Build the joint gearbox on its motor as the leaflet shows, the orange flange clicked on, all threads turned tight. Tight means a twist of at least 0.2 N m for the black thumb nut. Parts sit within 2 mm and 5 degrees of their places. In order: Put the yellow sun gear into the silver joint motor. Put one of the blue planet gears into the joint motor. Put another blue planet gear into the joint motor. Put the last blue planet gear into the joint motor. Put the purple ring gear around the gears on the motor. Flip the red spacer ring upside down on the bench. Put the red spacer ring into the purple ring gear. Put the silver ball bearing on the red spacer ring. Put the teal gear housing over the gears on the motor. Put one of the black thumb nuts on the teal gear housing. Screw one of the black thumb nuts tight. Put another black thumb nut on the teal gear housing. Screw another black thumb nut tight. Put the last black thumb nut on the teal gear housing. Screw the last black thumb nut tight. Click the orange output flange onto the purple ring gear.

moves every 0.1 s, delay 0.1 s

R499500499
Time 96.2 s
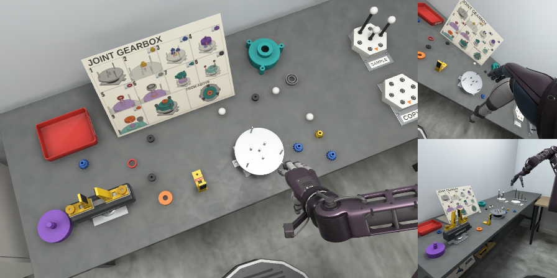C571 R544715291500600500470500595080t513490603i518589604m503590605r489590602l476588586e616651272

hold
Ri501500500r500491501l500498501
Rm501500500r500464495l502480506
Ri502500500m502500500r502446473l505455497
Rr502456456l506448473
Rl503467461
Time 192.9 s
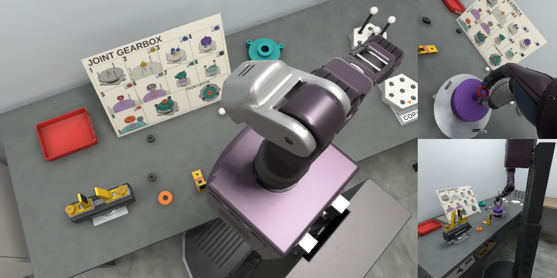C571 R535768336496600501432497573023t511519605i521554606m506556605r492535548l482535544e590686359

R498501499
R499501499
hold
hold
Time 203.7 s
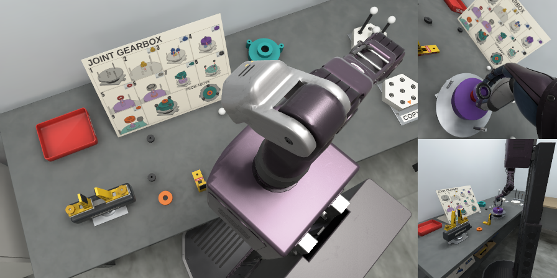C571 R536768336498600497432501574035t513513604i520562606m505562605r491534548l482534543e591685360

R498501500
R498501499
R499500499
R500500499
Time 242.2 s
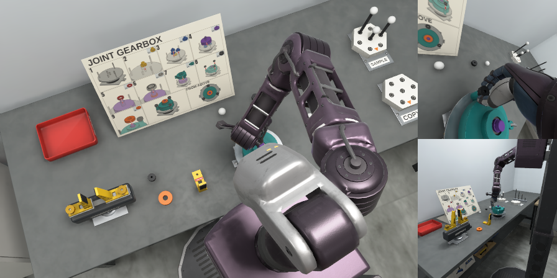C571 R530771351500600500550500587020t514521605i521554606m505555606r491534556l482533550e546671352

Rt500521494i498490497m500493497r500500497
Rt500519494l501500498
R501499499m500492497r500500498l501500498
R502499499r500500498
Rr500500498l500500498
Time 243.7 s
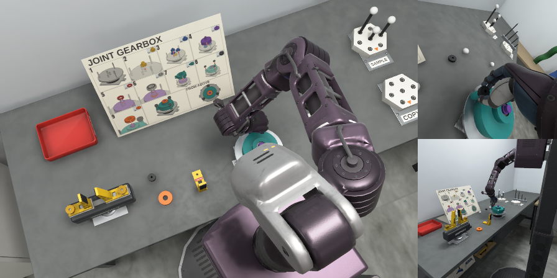C571 R530771351500600500594500533018t512523605i520553605m505555605r492534548l482534543e546675350

R501499497500561500500e503502499
R501500497500561500500
R501499498500561500500
R500499498500562500500
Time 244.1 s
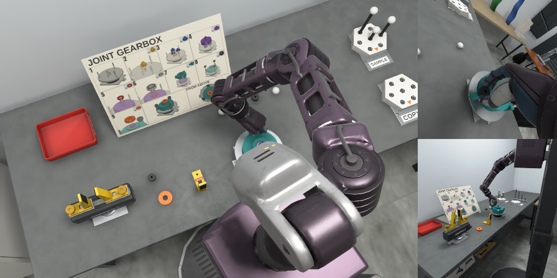C571 R530771351500600500588500452018t512523604i520553605m505555605r492534548l482534543e547676350

R500499498500560501500
R500500498500561501500
R500500498500561500500t504520494i499492497r500501499l500501499
R499499498500561500500
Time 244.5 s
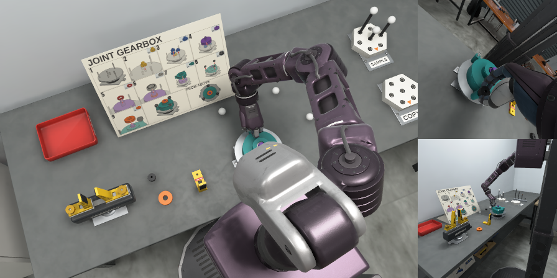C571 R530771351500600500523500403018t511523604i520553605m505555605r492534548l482534543e558679349

R499499498500561500500
R499499499500561501500
R500499499500561501500
R500499499501561500500
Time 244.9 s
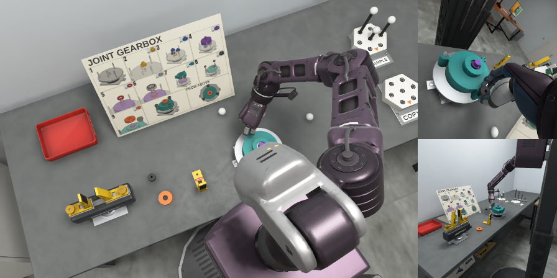C571 R530772351501600500442500418018t511524604i521553605m505555605r492535547l482535542e575678345

R500500499500561500500
R499500499500561501500t504514496i498493498m499494498r500501500
R499499500500561501500t501505499i499498499m500498499r500501500
R499499500501553500500t500499500i500501500m500501500r500499500
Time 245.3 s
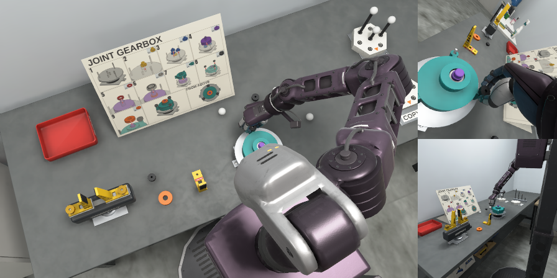C571 R530772350501600500401501488018t511524604i521554605m505556605r492536547l482535542e589675341

R499499500501515500500t499497500i500503500m501503500r500499500
R499500500500472500500t500495500i500504500m500505500
R501500500500446500500t501495500i500506500r500499503l500499503e502514492
R503500500500440499500t501496499i500504500m500502500
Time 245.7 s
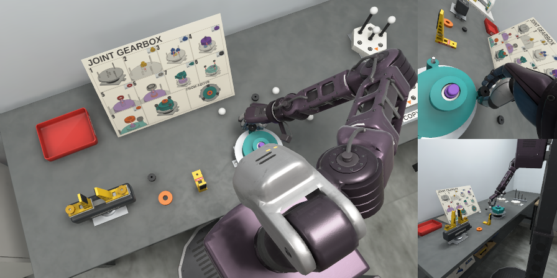C571 R529771351500600500401500513025t511520605i521557605m506559605r492535547l482535542e589673342

R500499499500438500500t501498500r500499506l500498505
R498499499500439500500t501500500i499500500l500499502
R498499499500439500500
R499499499500439500500t500501500r500500503l501500503
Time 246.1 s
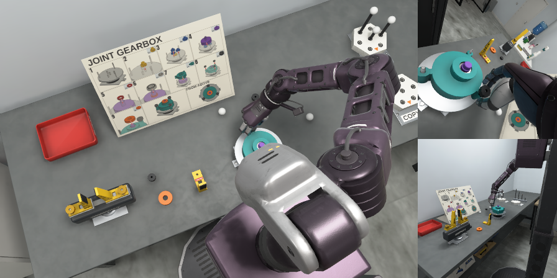C571 R530772351500600500424500435032t512517604i520561605m506561605r492534553l482533547e581678343

R500499499500439499500r500500502
R500499499500439499500
R499499499500439499500l500500501e456498509
R499499500500439499500
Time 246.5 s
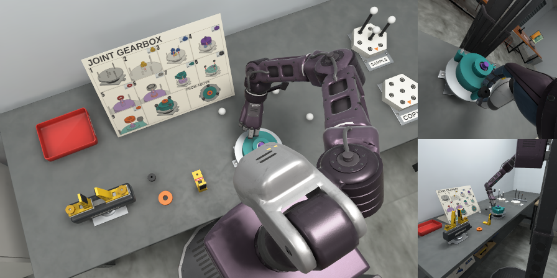C571 R530772351499600500497500400031t513517605i520561605m506561605r492534555l482533550e564680347

R499499500500439498500e462492506
R500499499500438499500
R500499499501438499500
R500499499501439499500
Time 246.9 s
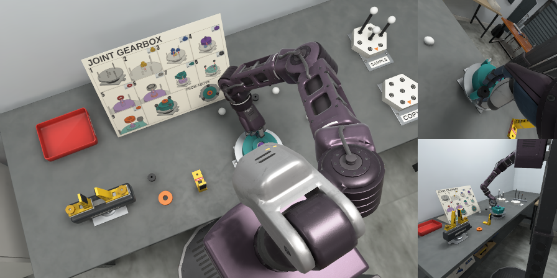C571 R530772351500600499573500431031t512517604i520561605m506561605r492534555l482533550e550678349

R500499499501440499500
R500499500500439499500
R500499499500439500500
R499499499500440500500t500505500i500495500m500496500
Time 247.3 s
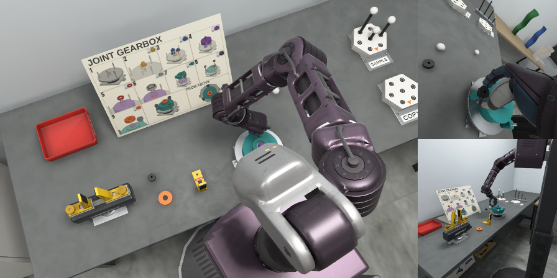C571 R530772351500600500600500509031t512517604i520561605m506561605r492534555l482533550e544674351

R499499499500441500500e501493503
R499500499500444500500t500505500i500495500m500496500e512499502
R500500498501464500500t500499500i500495500m500496500
R501500498501485500500i500495500m500496500
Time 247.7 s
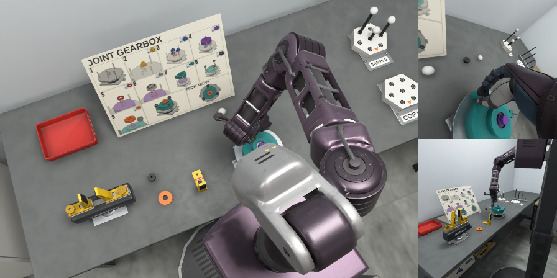C571 R530771351500600499561500579023t513521605i520556605m506557605r492534555l482533550e544671352

Ri500500499m500496500
Ri500501499m500495500
Rt500502500i500498500m499500500
R499499499500513500500t500509498i499494499m499497498r500500499l500500499
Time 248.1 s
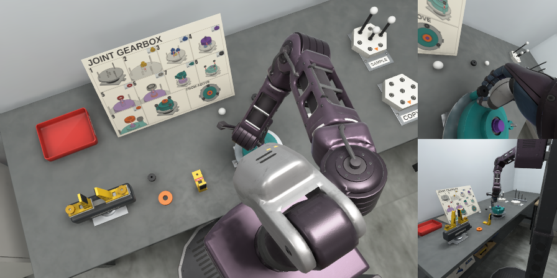C571 R530772351500600500550500586023t513519605i520556605m506554605r492534555l482533550e545672352

R499499499500535500500t501516496i499490498m499494497r500500497l500500498
R499500499500552500500t501513497i499492498l501500498
R500500499500559500500t503513497i499492498l501500498
R500499499500560500500t504515496i498491497r500500498l501500498e499504498
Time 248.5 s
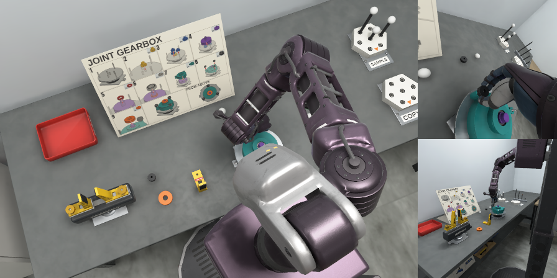C571 R530772351500600500580500559018t511522604i520554605m505553604r492534553l482533548e546674351

R500499500500560500500t504517495m500494498r500500498l500500498
R499499500500560500500t504518495i498491497r500500498l500500498e501502499
R500499500500561500500r500500498l500500498
R500499500500560500500r500500498
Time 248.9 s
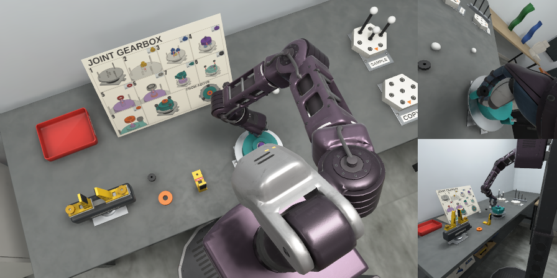C571 R530772350500600500598500480018t511522604i520553605m505552604r492534551l483533546e546676350

R501500500500560500500e519506498
R501500500501560500500
R501500500501560500500t505517495i498490497r499501499l500501499
R501499500500560500500
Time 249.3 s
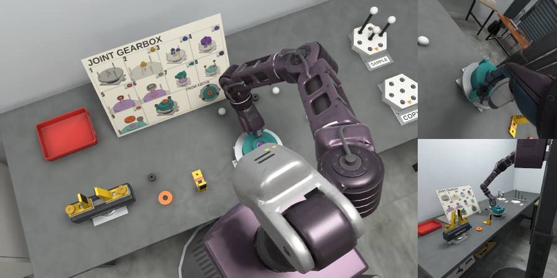C571 R530772350500600500551500414018t511522604i520554605m505552605r492533549l482533545e553678349

R502500500500560500500
R502500500500561500500
R502500499500561500500t505517495r500501499l500501499
R502500499501560500500
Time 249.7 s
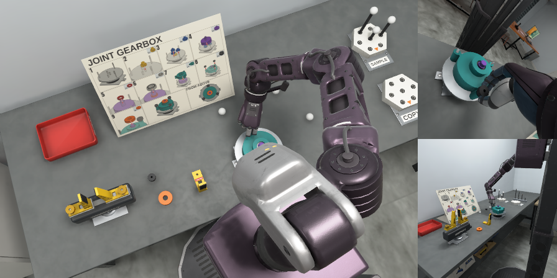C571 R529772351500600500470500405018t511522604i520554606m504552605r491534548l482534544e568679347

R502500498501560500500
R503500498500560500500
R502500498500560500500
R501500497500560500500t502509498i499494498m500497499
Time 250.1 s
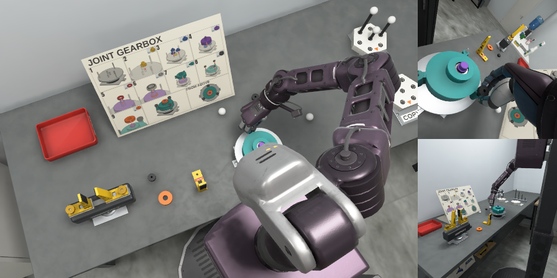C571 R529772351500600500409500458018t512522604i520554606m504552605r492535548l482535543e585676342

R501499497500561500500t500499500i500499500m500499500
R501499497500536500500t500498500i500502500m500502500
R500500497501491500500t500496500i500504500m500504500
R500500498501456500500t501495500i500506500m500506500r500500501l500500501
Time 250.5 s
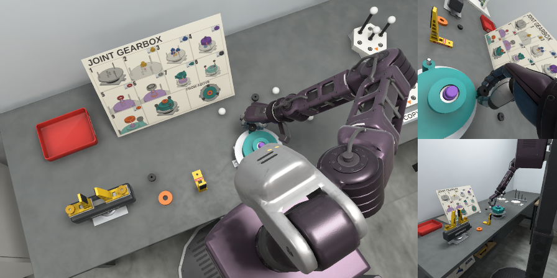C571 R530771351500600499405500530021t511521604i520556606m504554605r492535548l482535543e588672342

R502500499500441499500t501495500i500505500m501507500r500500503l501498502
R502499499500440499500t501499500m501504500r500499503l500498505
R499499499500439500500r500499506l500499503
R497499499500439500500t500502500l500500502
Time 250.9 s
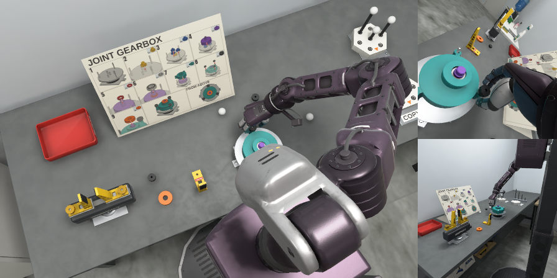C571 R531772351501600500408501462032t512516604i520561606m505561605r492535550l482533545e587677341

R497499499500439500500l500500501
R499499499500439500500r500500502l500500501e453504514
R499499500500439499500l500500501
R499499500500439499500l501500501
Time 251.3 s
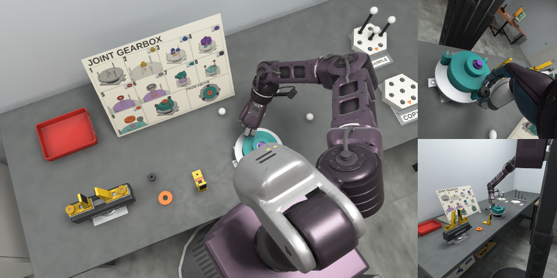C571 R530772350499600500466500406030t513518604i520561606m505561605r492534555l482533548e571680346

R498500499500439499500l501500501e456496508
R499500499501439499500l500500501
R499499500501438499500l500500501
R499499500500439500500l500500501
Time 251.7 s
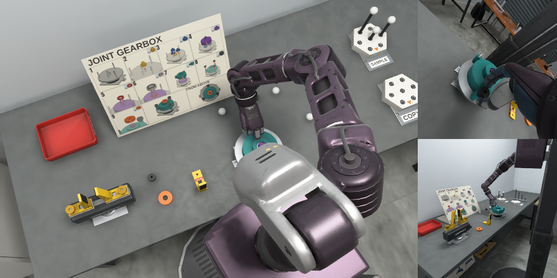C571 R530772351500600500547500412030t513518604i520561606m505561605r492534555l482533549e554679349

R499499499500439500500e477490504
R500499499501439500500
R500499499501439499500
R499499499500440499500
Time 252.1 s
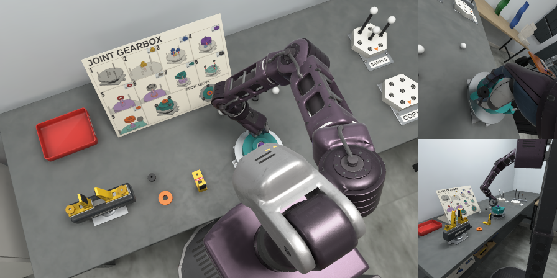C571 R530772351500600500597500478030t513518604i520561606m505561605r492534555l482533550e546675350

R499499499500441500500
R500500499500440500500t500504500i500494499m500495500
R500500498500440500500e507497502
R499499498500452500500t500504500i500494500m500495500e516501501
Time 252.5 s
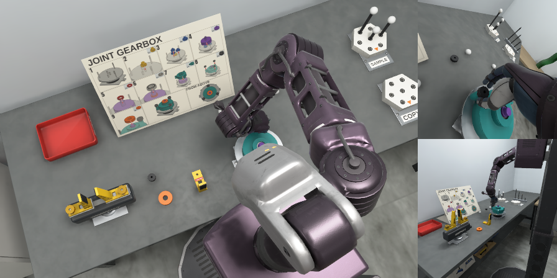C571 R530772351500600500582500557029t513518604i520560606m505560605r492534555l482533550e542672351

R500499498501476500500t500499500i500496500m500495500
R500500499501493500500i500501500m500495500
Rm500495500
Rt500502500i500499500m500499500
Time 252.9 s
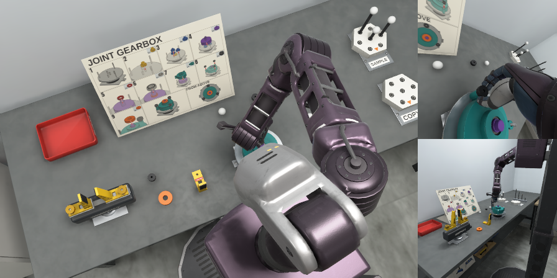C571 R530772351500600500550500586022t513519604i520555605m505553605r492534555l482533550e546672352

R499500499500502500500t500508498i500495499m500497498r500500499
R499500499500519501500t501515497i499492498m500494497r500500497l500500498
R499500499500541501500t501516496i499491498m499492497l501500498
R499499499500556500500t502512497i499494498m499494497
